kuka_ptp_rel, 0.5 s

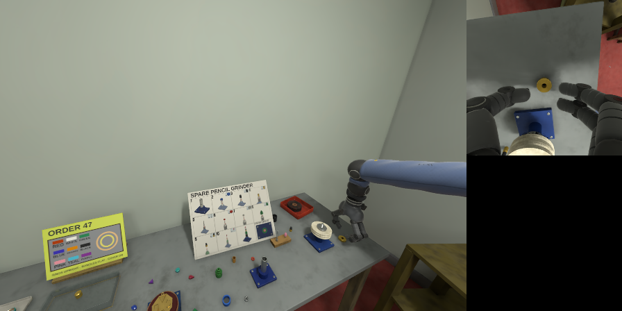R joints 105 35 -123 80 -69 16 -73, 899 -328 52, 0 0 -100, -88 -47 0, 46, tips 0 -35 158, 15 33 160, -15 33 160. Torso joints 644. Base. Camera 147 21 700, 89 28 -35, 30 -95 -1

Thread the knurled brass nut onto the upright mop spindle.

PTP_REL {A1 -1.44, A2 -0.36, A3 -1.15, A4 -0.43, A5 2.17, A6 -0.59, A7 0.33}
GRIP(38.4)
SET_thumb({thumb_x 0.0, thumb_y 5.0, thumb_z -0.8})
SET_index({index_x 0.0, index_y -4.5, index_z 0.1})
SET_middle({middle_x 0.0, middle_y -4.4, middle_z 0.1})
